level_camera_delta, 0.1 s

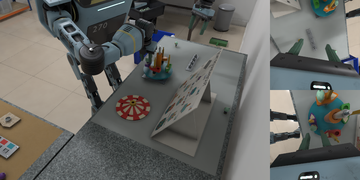R 64 632 966, 9 97 22, 91 1 -43, 36. L 341 517 1090, -21 97 -13, -54 0 84, 77. Base. Camera 1549, 0 66 75, 100 0 0

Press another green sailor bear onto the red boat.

R475487460500503500500 L499500499 B500500500
